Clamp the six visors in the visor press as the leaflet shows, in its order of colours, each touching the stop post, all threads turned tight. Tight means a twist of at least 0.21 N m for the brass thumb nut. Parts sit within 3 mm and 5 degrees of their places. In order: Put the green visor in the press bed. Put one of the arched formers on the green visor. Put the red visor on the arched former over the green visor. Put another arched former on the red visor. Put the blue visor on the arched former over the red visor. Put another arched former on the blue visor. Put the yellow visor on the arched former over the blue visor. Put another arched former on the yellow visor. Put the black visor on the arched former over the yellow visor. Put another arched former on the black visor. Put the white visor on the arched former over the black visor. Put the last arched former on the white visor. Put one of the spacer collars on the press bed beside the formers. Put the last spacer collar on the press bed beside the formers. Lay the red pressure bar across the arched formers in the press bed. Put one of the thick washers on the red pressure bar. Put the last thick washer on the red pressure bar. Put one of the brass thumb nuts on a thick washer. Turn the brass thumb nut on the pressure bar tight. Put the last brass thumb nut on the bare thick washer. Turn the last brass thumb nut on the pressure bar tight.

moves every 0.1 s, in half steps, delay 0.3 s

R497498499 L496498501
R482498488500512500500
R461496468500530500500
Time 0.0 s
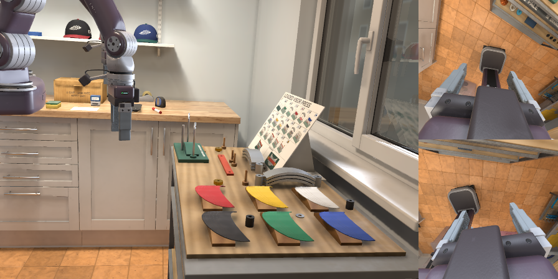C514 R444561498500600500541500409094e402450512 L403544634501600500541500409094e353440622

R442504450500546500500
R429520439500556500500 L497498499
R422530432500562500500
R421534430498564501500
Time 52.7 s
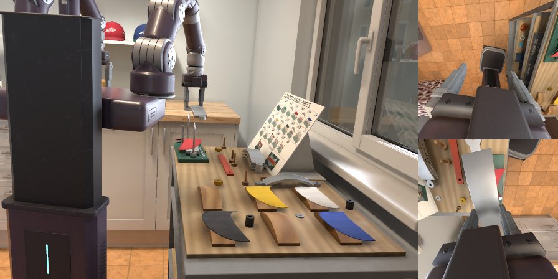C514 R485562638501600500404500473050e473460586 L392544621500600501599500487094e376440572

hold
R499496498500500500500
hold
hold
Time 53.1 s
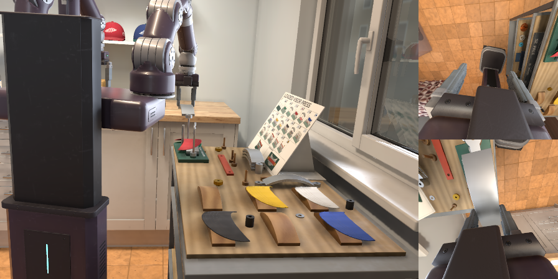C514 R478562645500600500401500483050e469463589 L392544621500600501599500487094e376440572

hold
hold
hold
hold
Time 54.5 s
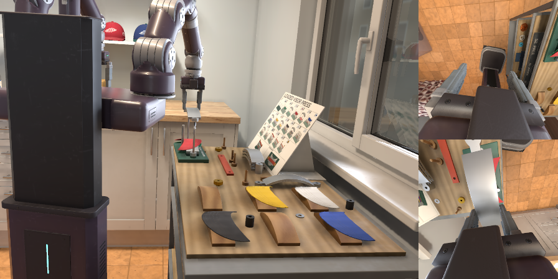C514 R485565642500600499401500483050e473464589 L392544621500600501599500487094e376440572

hold
hold
hold
hold
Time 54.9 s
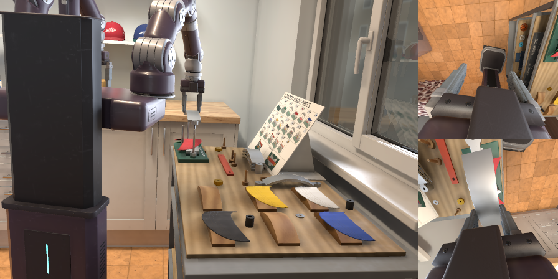C514 R485568642500600499401500483050e473466590 L392544621500600501599500487094e376440572

R498530497
R498566497
R501586497
R501586497
R498576497
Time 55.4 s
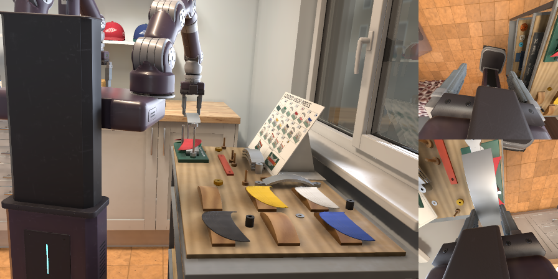C514 R485573642500600499401500483050e473467591 L392544621500600501599500487094e376440572

R498562497
R499542496
R499526496
R498510497
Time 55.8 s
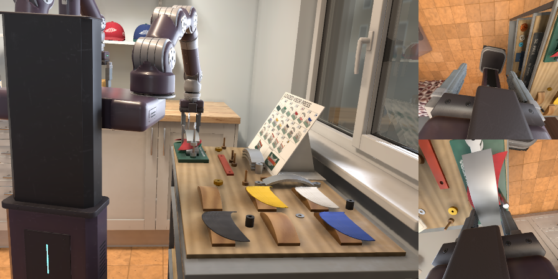C514 R485590642500600499401500483050e474479597 L392544621500600501599500487094e376440572

hold
hold
R501498497500500500510
R501498497500500500508
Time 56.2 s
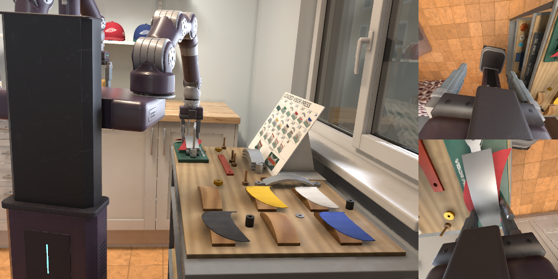C514 R485596642500600499401500483050e475484599 L392544621500600501599500487094e376440572

hold
hold
hold
hold
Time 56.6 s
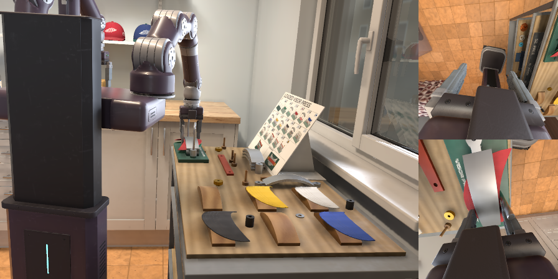C514 R485596642500600499401500483058e475484599 L392544621500600501599500487094e376440572

hold
R499462498500500500528
R499424498
R503400493500496500500
R509400482500492500500
R531424452500476500500
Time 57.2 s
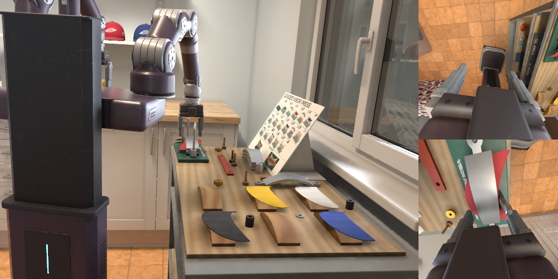C514 R485591642500600499401500483085e475482598 L392544621500600501599500487094e376440572

R550454425498462501500
R559470409498454501500
R562476407497452499500
R562486407499452498500
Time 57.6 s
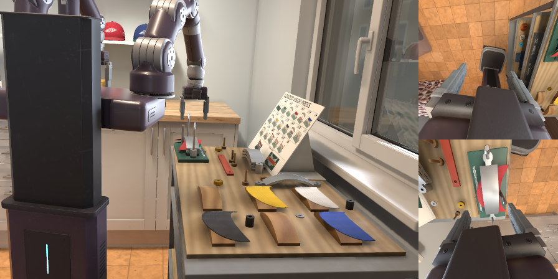C514 R489573636501600500404501471086e475467590 L392544621500600501599500487094e376440572

R560496408499452498500
R561504405497452499500
R561510405497450499500
R561512405498450501500
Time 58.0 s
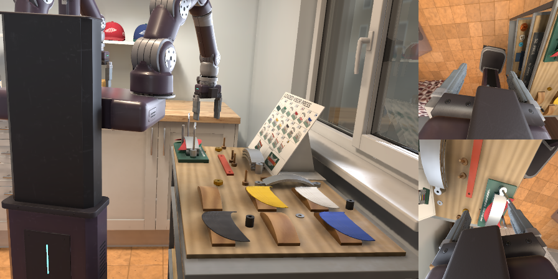C514 R503570616501600501420501440086e482458578 L392544621500600501599500487094e376441572

R561512405500452500500
R562512407499452498500
R562512407498452497500
R561514405497452499500
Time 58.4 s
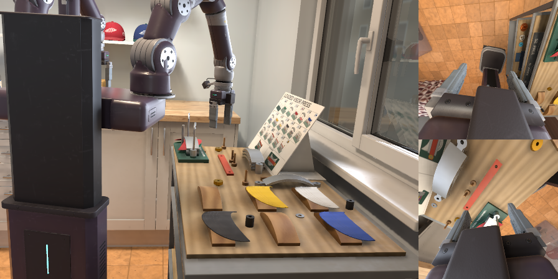C514 R516572597500600501446500416086e491455569 L392544621500600501599500487094e376441572

R561514405497452499500
R562514407499452498500
R562514407499452498500
R559514406499452498500
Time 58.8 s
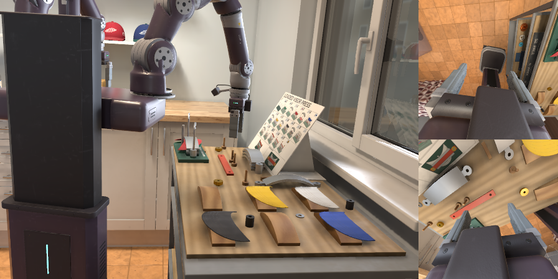C514 R529575577499600501479500402086e501456559 L392544621500600501599500487094e376441572

R559514406499450498500
R562514407498450497500
R562514407498452497500
R562514407499452498500
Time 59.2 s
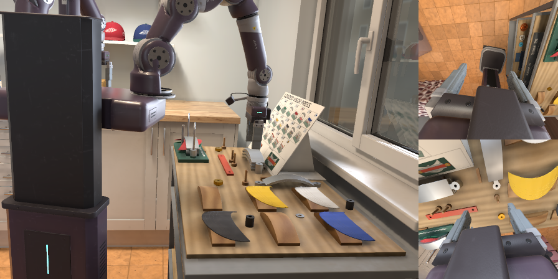C514 R542579558499600501515501401086e511459548 L392544621500600501599500487094e376441572

R562514407499452498500
R561514405497452499500
R562514407496452498500
R562514407498452497500
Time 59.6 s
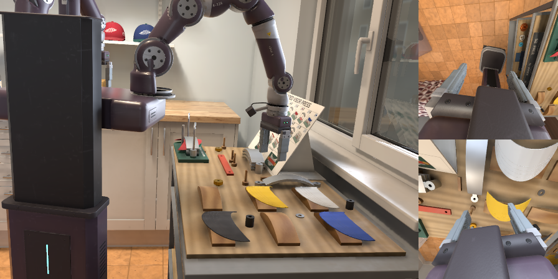C514 R556582538499600501549502413086e519464535 L392544621500600501599500487094e376441572

R562514407499452498500
R562514407499452498500
R562514407499452498500
R562514407498452497500
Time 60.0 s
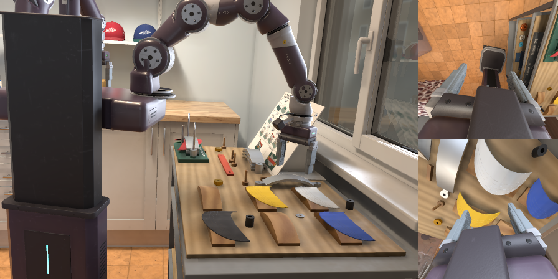C514 R569586519499600501576501435086e526472523 L392544621500600501599500487094e376441572

R562514409498452497500
R552512423498460497500
R538508442499470498500
R519504468499484498500
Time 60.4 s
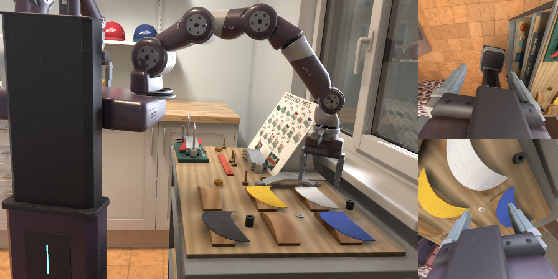C514 R582589499499600501594501466086e531483512 L392544621500600501599500487094e376441572

R507500488
hold
hold
hold
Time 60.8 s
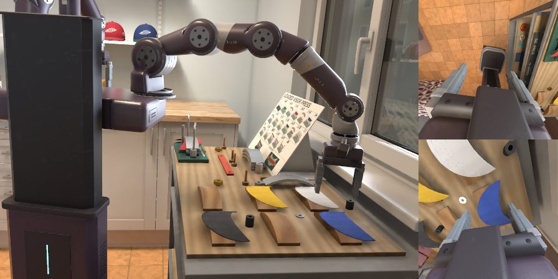C514 R589591489499600500599501484086e534494506 L392544621500600501599500487094e376441572

R497498499
hold
hold
hold
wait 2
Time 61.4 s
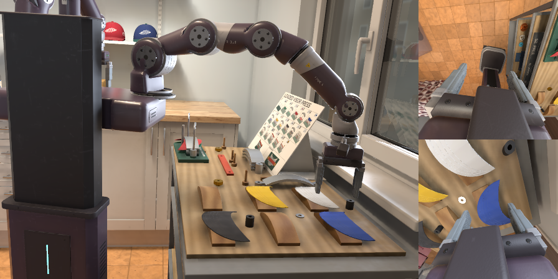C514 R589591489500600500599500484086e534494506 L392544621500600501599500487094e376441572

R498498501
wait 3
R493524497
R490548492500498500500
R493554493
R498544497
R497536499
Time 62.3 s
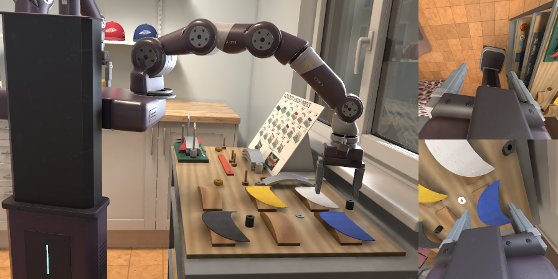C514 R589593489500600500599500484086e534495505 L392544621500600501599500487094e376441572

R496526501
R498512501
hold
hold
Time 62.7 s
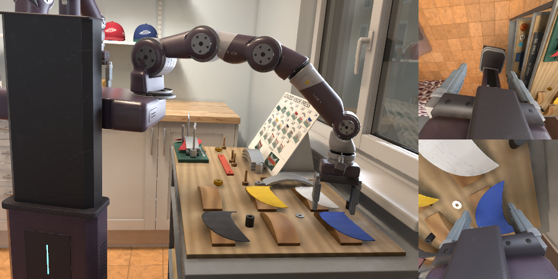C514 R588603488499600500599501484086e535504504 L392544621500600501599500487094e376441572

hold
R497498499500500500460
R497498499500500500460
R497498499499500498460
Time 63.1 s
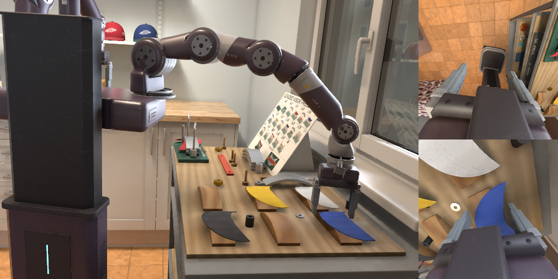C514 R588605488500600500599500484086e535506504 L392544621500600501599500487094e376441572

R497498499499500498490
R498498501500500500490
R498498501500500500490
hold
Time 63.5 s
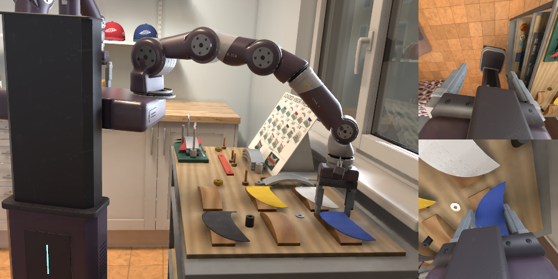C514 R588605488500600499599500484066e535505504 L392544621500600501599500487094e376441572

hold
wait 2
R497476499
R493456505500504500500
R478448527500520500500
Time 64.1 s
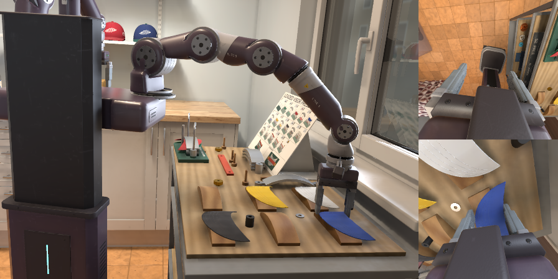C514 R588605488500600499599500484066e535505505 L392544621500600501599500487094e376441572

R456454557501538502500
R443462576501550502500
R435472586501556502500
R433478587501560502500
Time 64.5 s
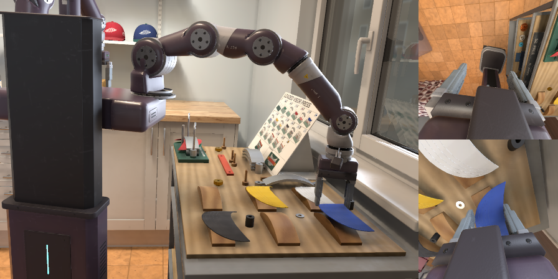C514 R586599490501600499598499478066e534497506 L392544621500600501599500487094e376441572

R432478585501560502500e484440547 Le500502500
R434474584501558502500
R435472586503558501500
R433470587503560501500
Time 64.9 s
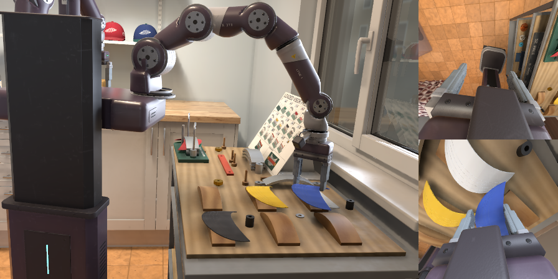C514 R574592507501600499581499442065e529481516 L392544621500600501599500487094e376441572

R434470584501560502500
R434470584501558502500
R435470586501558502500
R437470585503558501500
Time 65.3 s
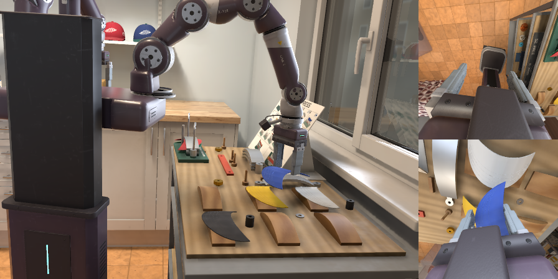C514 R561587526501600499549499413065e524469527 L392544621500600501599500487094e376441572

R434472584504558502500
R434472584503558501500
R434470584501560502500
R436470583501560502500
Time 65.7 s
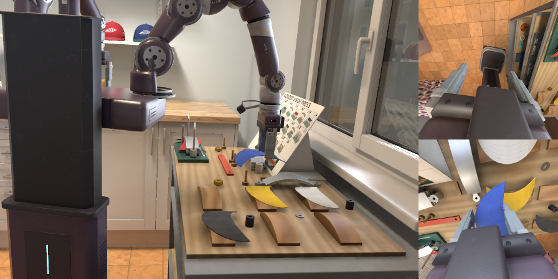C514 R547581544501600499508499400065e516461539 L392544621500600501599500487094e376441572

R436470583504558502500
R435472586504558502500
R435472586501558502500
R436472583501560502500
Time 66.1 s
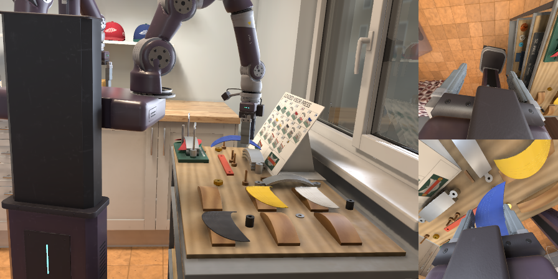C514 R536576560501600499470499405065e506455550 L392544621500600501599500487094e376441572

R437472585503560501500
R435478586503560501500
R433484587503560501500
R433488587503560501500
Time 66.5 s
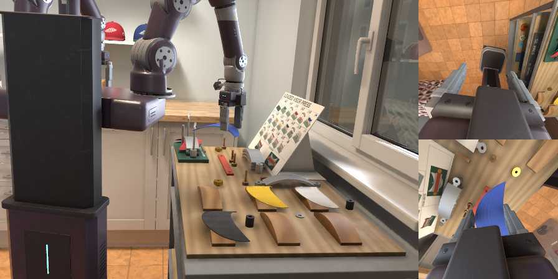C514 R521569580501600499429500430065e495451559 L392544621500600501599500487094e376441572

R437492585502558503500
R446494571502550503500
R458496553503538501500
R477498530503520501500
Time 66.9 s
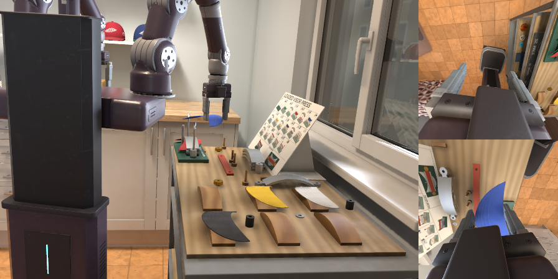C514 R507566599501600499406501467065e485450567 L392544621500600501599500487094e376441572

R491498511
hold
hold
hold
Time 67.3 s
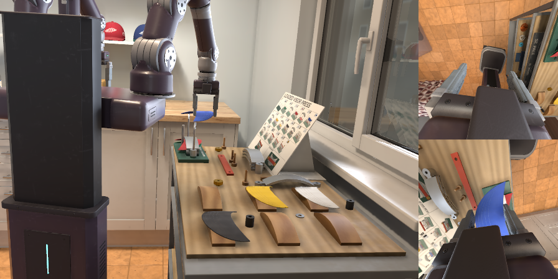C514 R499565611500600500400500494065e481452573 L392544621500600501599500487094e376441572

hold
hold
R499498496
hold
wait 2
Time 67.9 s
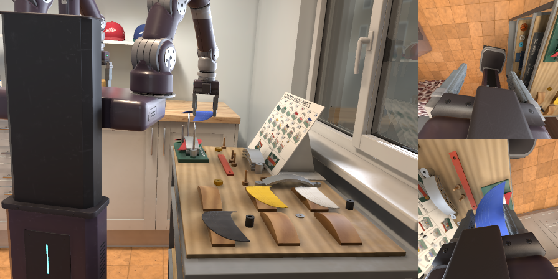C514 R499565611500600500400500494065e481452573 L392544621500600501599500487094e376441572

B501500499
B507505494
B520512485
B533519474
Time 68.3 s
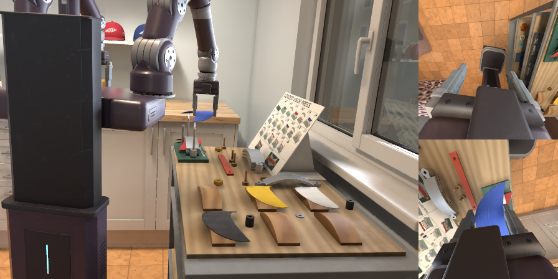C514 R499565611500600500400500495065e481452573 L392544621500600501599500487094e376441572

B542524467
B547527463
B547527463
B540524468
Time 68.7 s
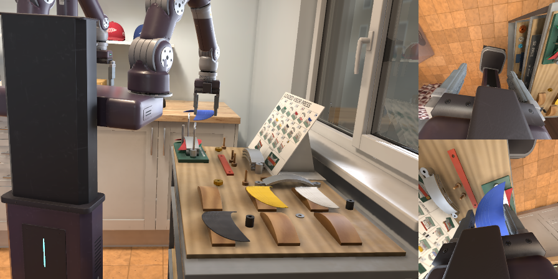C514 R500565615500600501400500500065e480452578 L393544631500600501598500481094e375441581

B529518477
B516509487
hold
R503498491
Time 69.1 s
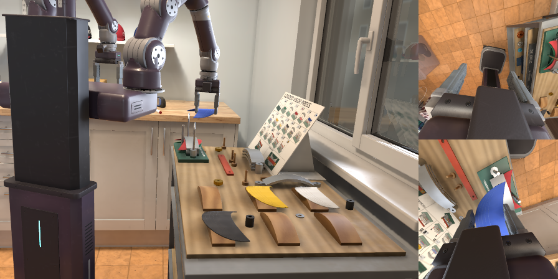C514 R500566628500600499401500510065e477452591 L396545655500600500596500472094e374441605

hold
hold
hold
hold
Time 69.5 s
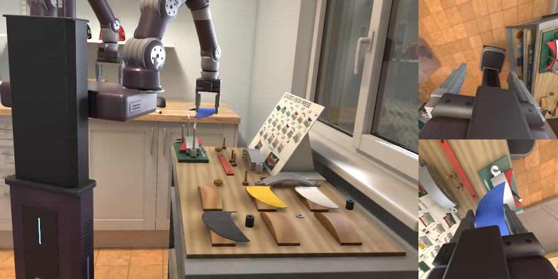C514 R501565627500600500401500512065e477451593 L398544655500600501595500470094e374440610

hold
hold
hold
hold
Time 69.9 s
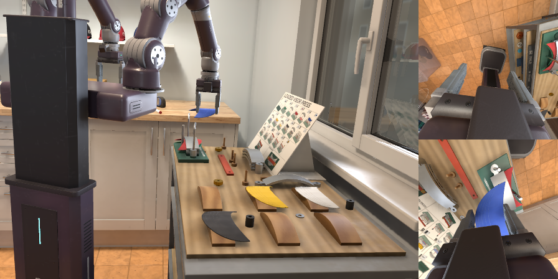C514 R501565629500600500401500511065e477452594 L398544657500600500596500470094e374441611

R506500498500502500500
R509500496
R507498495502502499500
hold
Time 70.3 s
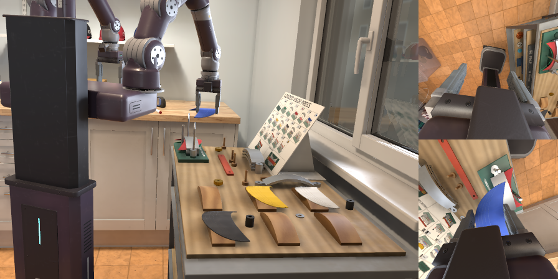C514 R501565628500600500401500511065e477452594 L398544656500600501595500470094e374441610

hold
hold
hold
R469498494
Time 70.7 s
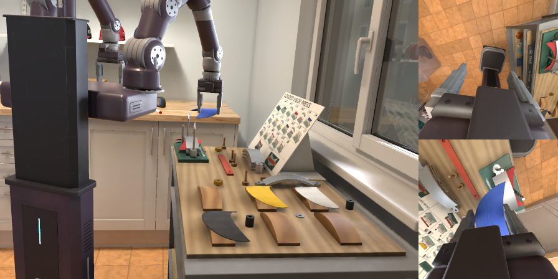C514 R503565627500600501401500513065e478452593 L398544656500600501595500470094e374441610

R439502489
R429518488
R437540490498500501500
R462560494
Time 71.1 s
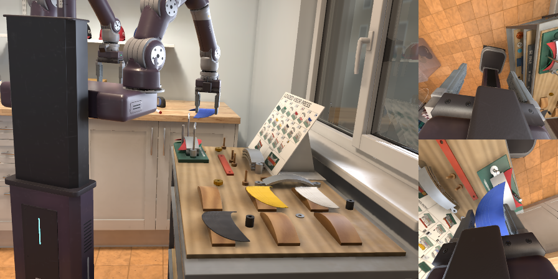C514 R499566627501600501401500513065e477451593 L398544657500600501596500470094e374441610

R486574497
R499576498
R502570499
R499558496
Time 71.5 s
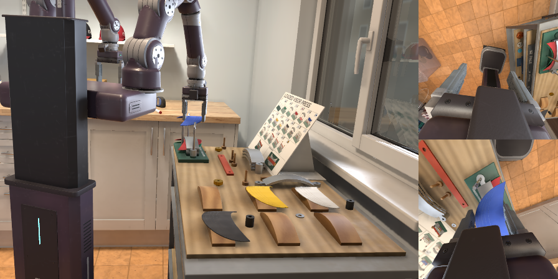C514 R488576626500600499401501513065e473454597 L397544656500600501595500470094e374441610

R498544497
R499522498
R499506498
hold
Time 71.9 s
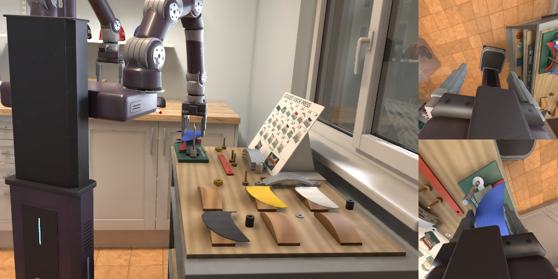C514 R489590626500600499401500513065e477465605 L398544656500600501595500470094e374441610

hold
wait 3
R493506500501500497500
R488514501
R490514500
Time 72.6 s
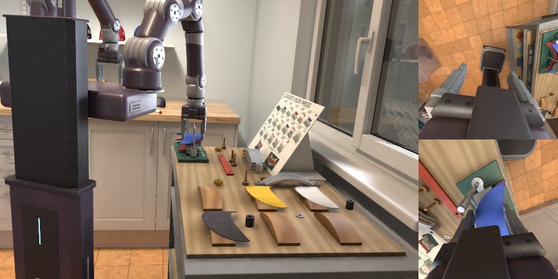C514 R489592626500600500401500513065e478468607 L398544656500600501595500470094e374441610

R494508499
R496504498500498500500
hold
hold
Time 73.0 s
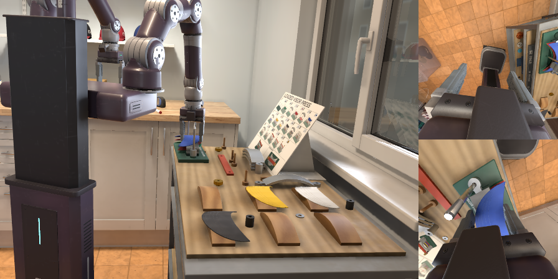C514 R487595626502600500401502513065e477470608 L398544657500600501595500470094e374441610

hold
hold
R495498496500500500513
hold
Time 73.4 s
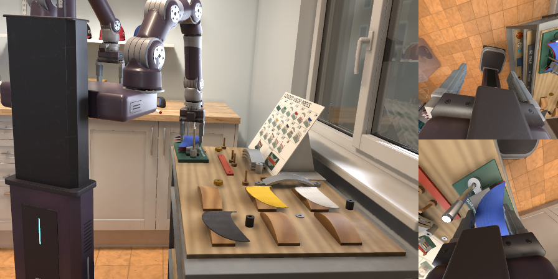C514 R487595626502600500401502513065e477471608 L398544656500600501595500470094e374441610

R496498498
hold
hold
hold
R499464498
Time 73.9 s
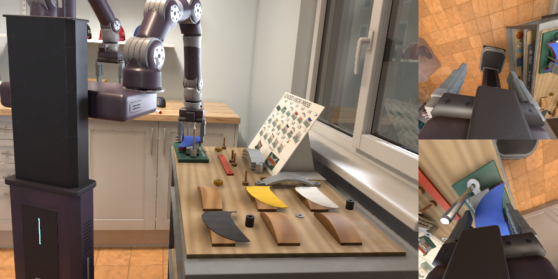C514 R487595626502600500401502513078e477471608 L398544656500600501596500470094e374441610

R499430498
R502410496
R513410494498498501500
R546440493498494501500
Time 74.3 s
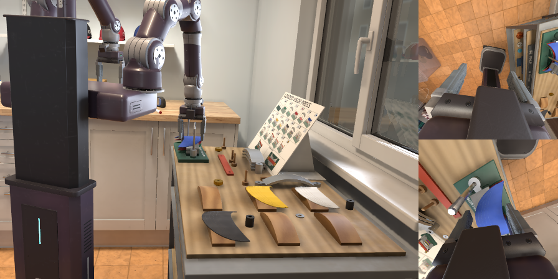C514 R487593626502600500401502513078e476468607 L398544657500600501595500470094e374441610

R581480491498490501500
R599506488498488501500
R603514488500488500500
R604514485499488498500
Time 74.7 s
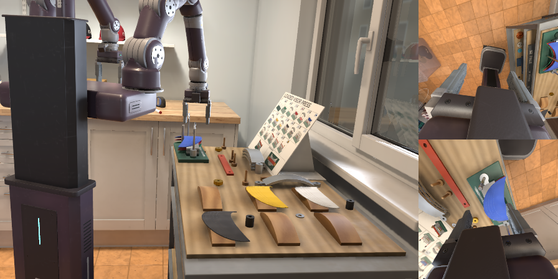C514 R493576625501600500400501510078e475456598 L397544656500600501595500470094e374441610

R601514484499488498500
R601514484500488500500
R602514486500488500500
R602516486499488498500
